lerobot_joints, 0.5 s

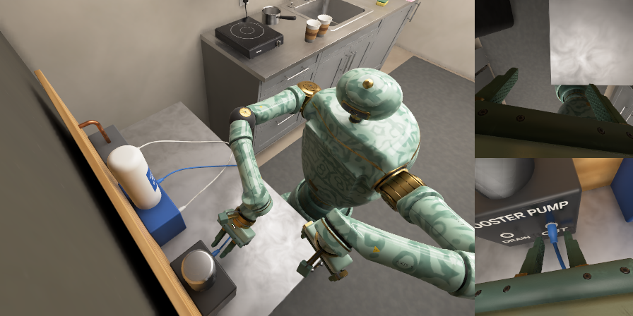R joints 112 -2 -101 77 -146 77 56, 650 103 84, 68 17 -71, 24 -97 0, 33. L joints 159 51 -127 112 164 -111 86, 430 267 195, -12 0 -99, 0 -100 0, 110. Torso joints 210. Base. Camera 715 324 869, -28 -53 -80, -89 45 2
{"right_j1.pos": 111.7, "right_j2.pos": -1.5, "right_j3.pos": -100.9, "right_j4.pos": 77.3, "right_j5.pos": -145.9, "right_j6.pos": 76.7, "right_j7.pos": 55.9, "right_grip.pos": 30, "left_j1.pos": 158.9, "left_j2.pos": 51.0, "left_j3.pos": -127.4, "left_j4.pos": 112.2, "left_j5.pos": 163.5, "left_j6.pos": -111.3, "left_j7.pos": 85.5, "left_grip.pos": 100, "t1.pos": 210.1, "forward.pos": 0.0, "left.pos": 0.0, "turn_left.pos": 0.0}

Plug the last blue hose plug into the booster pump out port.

{"right_j1.pos": 116.8, "right_j2.pos": 0.6, "right_j3.pos": -99.2, "right_j4.pos": 83.9, "right_j5.pos": -144.1, "right_j6.pos": 81.6, "right_j7.pos": 56.0, "right_grip.pos": 30, "left_j1.pos": 158.9, "left_j2.pos": 51.0, "left_j3.pos": -127.4, "left_j4.pos": 112.2, "left_j5.pos": 163.5, "left_j6.pos": -111.3, "left_j7.pos": 85.5, "left_grip.pos": 100, "t1.pos": 210.2, "forward.pos": 0.1, "left.pos": 0.1, "turn_left.pos": 0.0}
